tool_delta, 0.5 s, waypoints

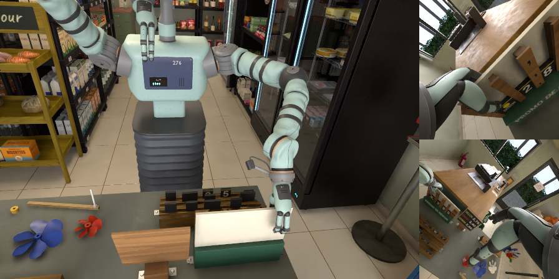R -140 161 657, 0 100 0, 14 0 -99, 81, tips 13 -10 103, 18 89 104, 3 90 105. L 205 547 466, -2 100 2, -14 -2 99, 32, tips 13 -17 104, 18 -61 105, 3 -61 105. Base. Camera 701, 3 53 85, 100 -5 0

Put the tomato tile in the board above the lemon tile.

R500499500500500500500 L501506475500500500501t500500500i500500500m500500500 B501500500
